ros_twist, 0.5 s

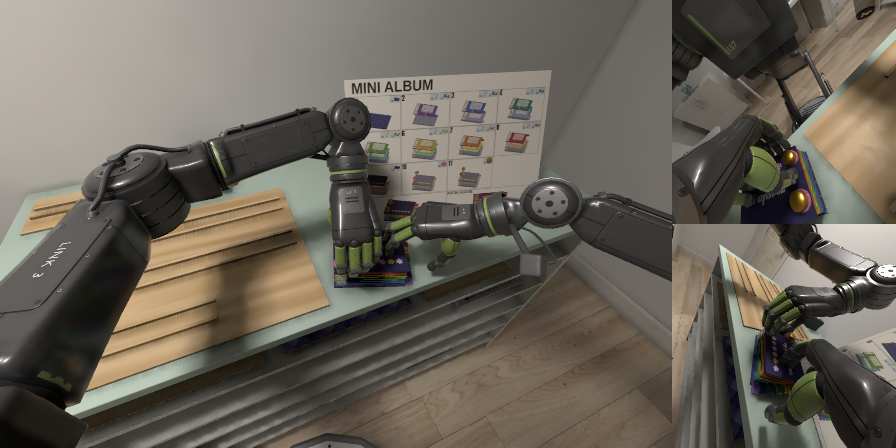R 440 -97 849, 7 26 -96, 18 95 27, 67, tips 15 6 124, 24 88 125, 7 88 125, -10 40 66, -21 39 59. L 414 27 862, -1 1 -100, 97 24 -1, 29, tips 15 -25 125, 21 -69 126, 4 -69 125, -13 -69 122, -27 -71 110. Base. Head 6 46. Camera 99 7 1270, 69 7 -72, 10 -100 0

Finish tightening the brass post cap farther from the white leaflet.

right_twist: {linear: {x: 0.000, y: 0.000, z: 0.000}, angular: {x: 0.00, y: 0.00, z: 0.00}}
right_gripper: {position: 0.052}
right_thumb: {thumb_x: 0.000, thumb_y: 0.000, thumb_z: 0.000}
right_index: {index_x: -0.002, index_y: 0.000, index_z: 0.000}
right_middle: {middle_x: 0.000, middle_y: 0.000, middle_z: 0.000}
right_ring: {ring_x: 0.000, ring_y: 0.000, ring_z: 0.000}
right_little: {little_x: 0.000, little_y: 0.000, little_z: 0.000}
left_twist: {linear: {x: 0.000, y: -0.001, z: -0.005}, angular: {x: 0.01, y: 0.01, z: 1.12}}
left_gripper: {position: 0.028}
left_thumb: {thumb_x: 0.000, thumb_y: -0.002, thumb_z: -0.001}
left_index: {index_x: 0.000, index_y: 0.000, index_z: 0.000}
left_middle: {middle_x: 0.000, middle_y: 0.000, middle_z: 0.000}
left_ring: {ring_x: 0.000, ring_y: 0.000, ring_z: 0.000}
left_little: {little_x: 0.000, little_y: 0.000, little_z: 0.000}
cmd_vel: {linear: {x: 0.000, y: 0.000}, angular: {z: 0.000}}
head: {pan: 0.00, tilt: 0.00}
